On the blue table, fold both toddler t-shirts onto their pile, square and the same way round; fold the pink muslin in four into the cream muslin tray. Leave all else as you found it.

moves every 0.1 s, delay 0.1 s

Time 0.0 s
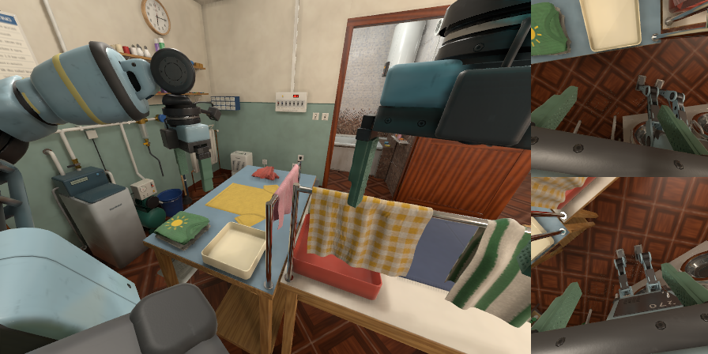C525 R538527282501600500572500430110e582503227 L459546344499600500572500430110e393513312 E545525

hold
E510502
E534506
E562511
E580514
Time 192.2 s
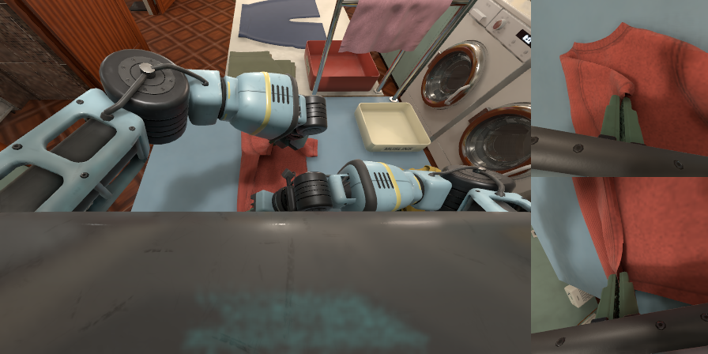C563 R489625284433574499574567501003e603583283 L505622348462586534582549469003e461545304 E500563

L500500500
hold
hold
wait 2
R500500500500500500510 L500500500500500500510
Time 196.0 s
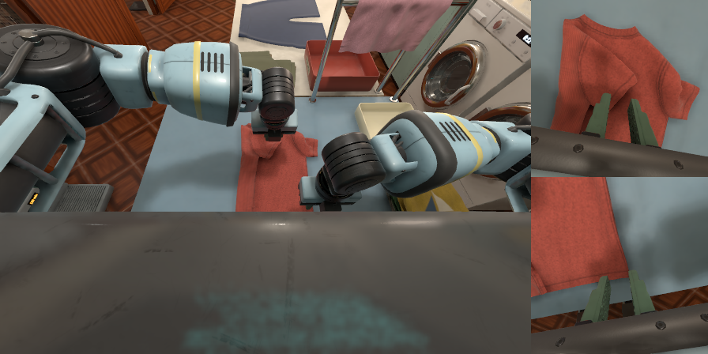C563 R536610287500600504600500501026e609558291 L503609341500595531600499501025e433539307 E500563

R538493515504500500500 L474490483496500500500
R531494516504500500500 L480492482496500500500
R523497519504500500500 L488496480496500500500
R517499523504500500503e512492488 L495498479495500500500
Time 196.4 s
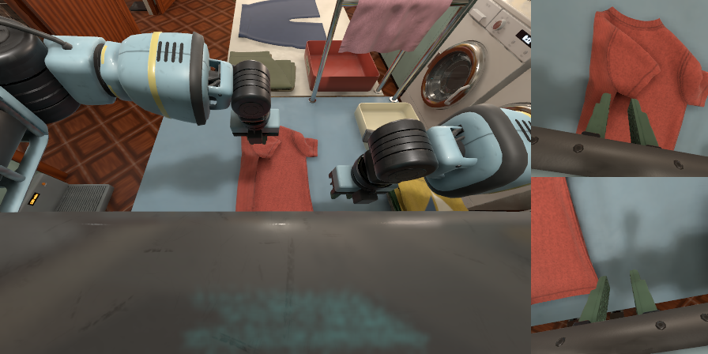C563 R552607295499599510600500502029e628552276 L493605333500597525600499501025e419535305 E500563

R513500531505500500500e506493495 L498499475495500501500e497496499
R510500539506500499500e502496499 L499500470495500501503e499496500
R508500546506500500500e498498503 L500500466495500500500e498498499
R507500549506500500500e495499506 L500500464494500500500e498500499
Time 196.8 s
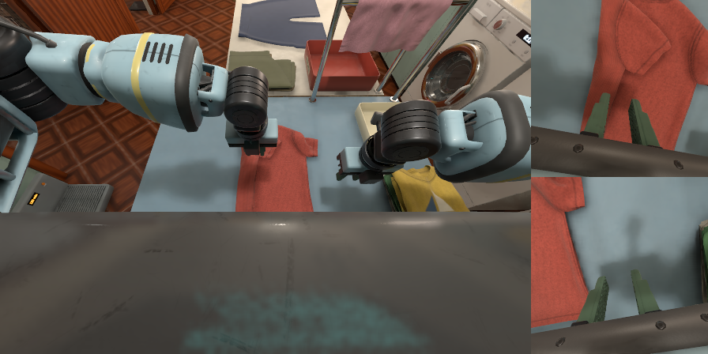C563 R557607311499598518600500502032e629549275 L492604320500598518600500501028e418534304 E500563

R505500547506500500500e494500508 L500500465494500500500e499501500
R503500543506500500503e493500509 L501500466494500500500e500501500
R501501534505501500500 L501501469495500500500
R498500526505500500500 L504500473496500500500
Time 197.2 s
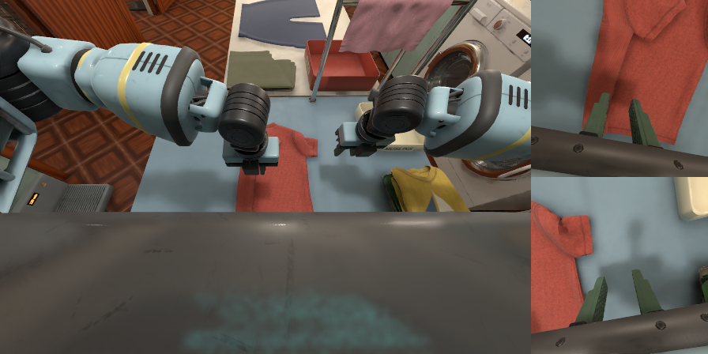C563 R558607329500597526600500501035e626549279 L493604305500599510600500501028e418534304 E500563

R494501519504500500500 L513502476496500500500
R490502516503500500503 L523504477496500500500
R486503514503500500500 L531506479496500500500
R483503512503500500500 L535507480497500500500
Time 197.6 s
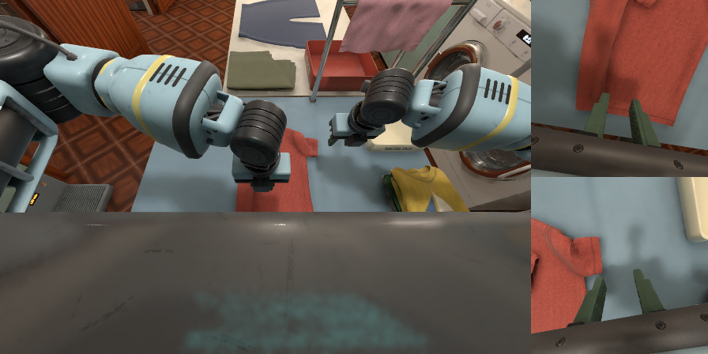C563 R554608336500595530600500502038e622551283 L502606296500600505600500501028e428537306 E500563

R483504510 L536507482497500500500e541506502
R484504508502500500500 L536507484497500500503
R487504506502500501500 L532507486
R490504504502500501503 L527507488498500499500
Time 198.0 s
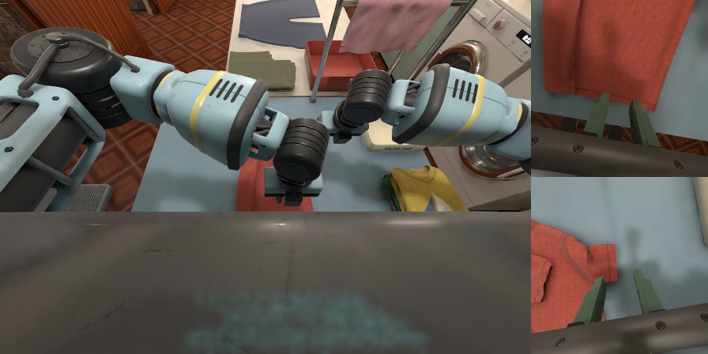C563 R548610340500594533600500501038e616553288 L517609289499600501600501501028e444541307 E500563

R492503503 L523507491
R493503502 L520507492500500500503
R494504502 L518507493500500500500
R495504501 L517508494
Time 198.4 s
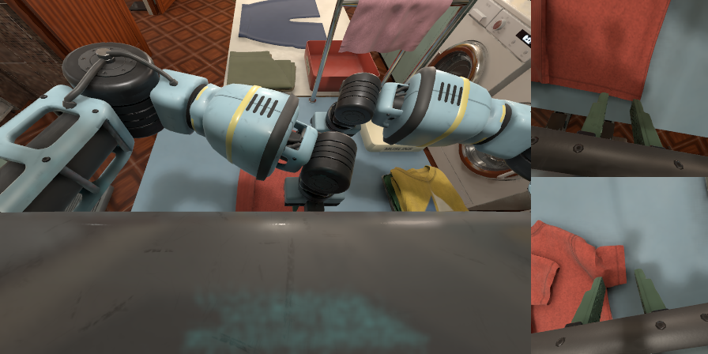C563 R545611341499594534600500501041e614554289 L525612286500600500600500501031e452543306 E500563

R496503500 L513507496
R498502500 L509504498
R499501500 L505502500
hold
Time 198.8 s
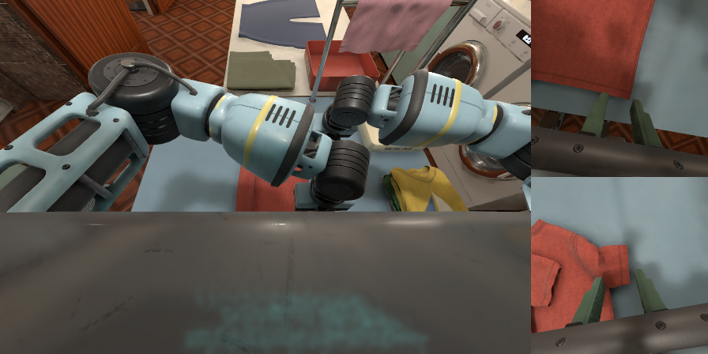C563 R543612341499594534600500501041e613555290 L530614285500600500600500501031e458546304 E500563

hold
hold
R501507503500502500496 L502506501
R502514506500505500490 L504512502
R503521509500508499500e492507504 L505518502e506507498
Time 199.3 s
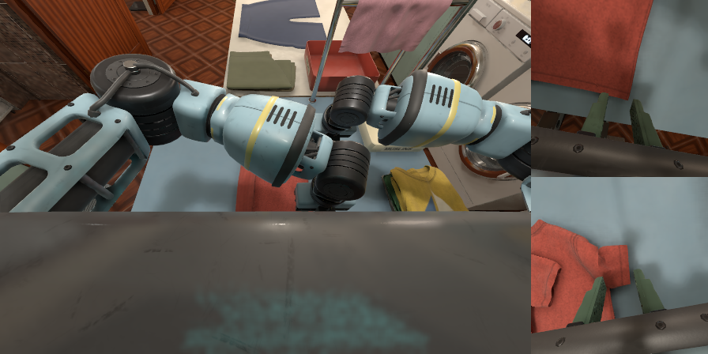C563 R544613342500594534600500500037e613555290 L530615285500600500600500501031e458546304 E500563

R503524509500510500500e491508504 L505521503
R501523506500508500500 L503521502
R500519504 L501518501
R499515502 L501514501
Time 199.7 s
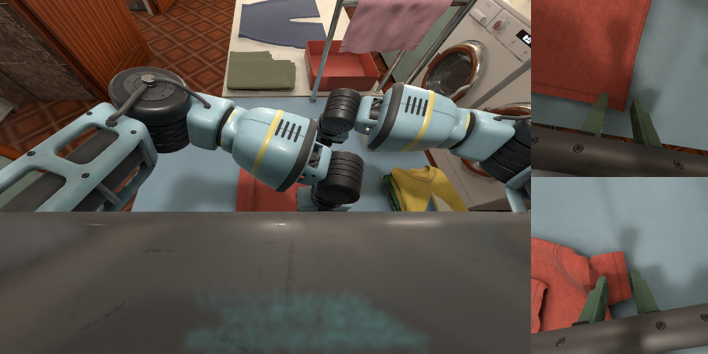C563 R545624345504594533599500488031e609560291 L532625286500600500600500501031e460551303 E500563

R500513501 L501512500
R500510501 L500509500
R500506500 L500505500
hold
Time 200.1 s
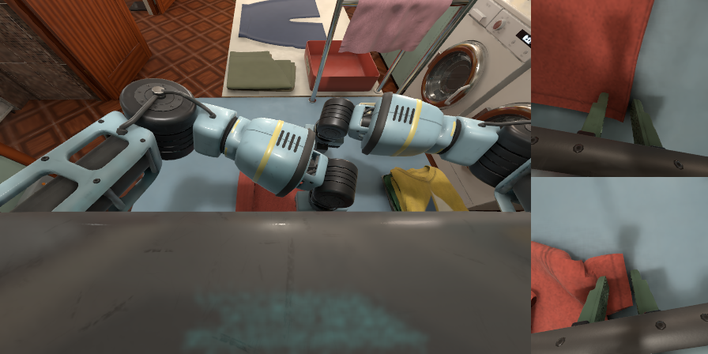C563 R544628346504594534599500488031e608562291 L532629286500600500600500501031e461553303 E500563

L500503500
hold
hold
R500504500 L499503500
R499504500500500500495 L498503500500500499494
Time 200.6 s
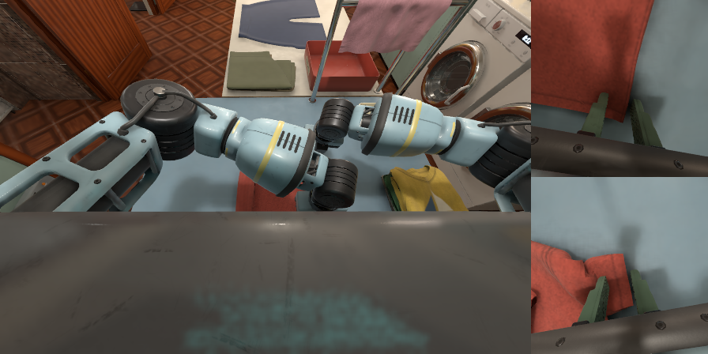C563 R544628346504594534599500488031e608562291 L532629286499600500600501501031e461553303 E500563

R498504500 L497503500
R498504500499500499494 L497503500500500500494
R498504500 L497503501
R499504500499500500493 L497503501500500500493
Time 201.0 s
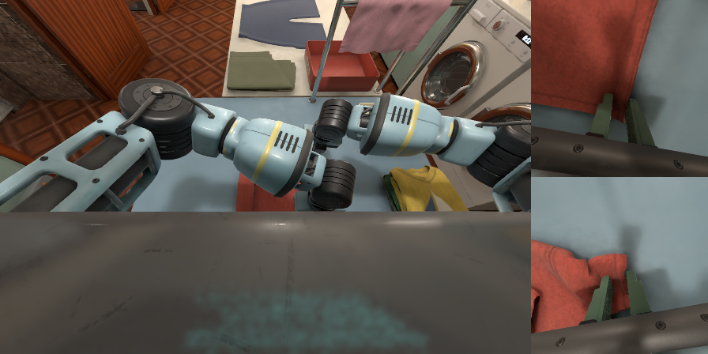C563 R543628346504594534599500488020e607562292 L531629286500600500600500501020e460553303 E500563

R498504500
R499504500500500499493 L497503500499500499493
R498504500500500499493 L496503500499500500494
R499504500 L497503500500500500495
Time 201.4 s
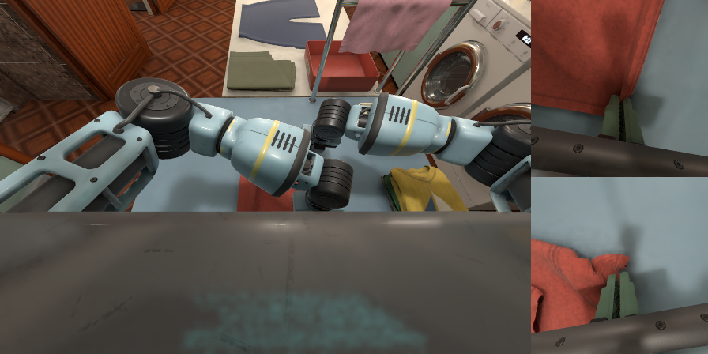C563 R542628346504594535599500488004e607562292 L530629286500600500600500501004e459553303 E500563

R498504500499500500500 L497503501
L496503501
R498504500
hold
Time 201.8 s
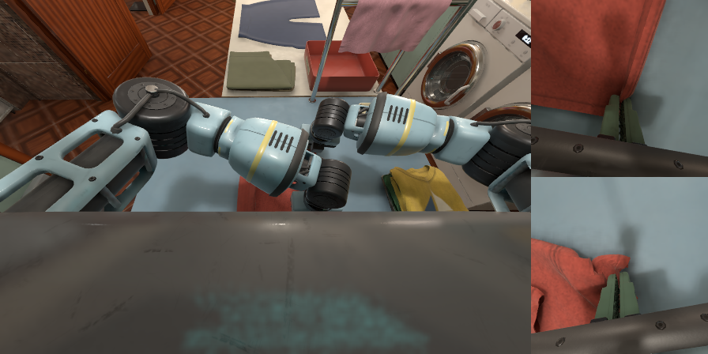C563 R542628346504594534599500487004e606562292 L530629286500600500600500501004e458553304 E500563

hold
hold
hold
R502499500500498500500 L499501501
R505494500500497500500 L499499501
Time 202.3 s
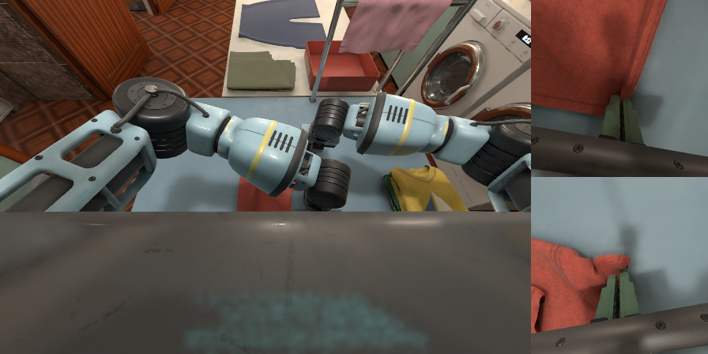C563 R542628346504594534599500488004e606562292 L530629286500600500600500501002e458553304 E500563

R507487500500495500500 L499496500
R507481500499493500500 L499493500
R505480500499493500500 L499492500
R502482500500493500500e507487499 L499493500
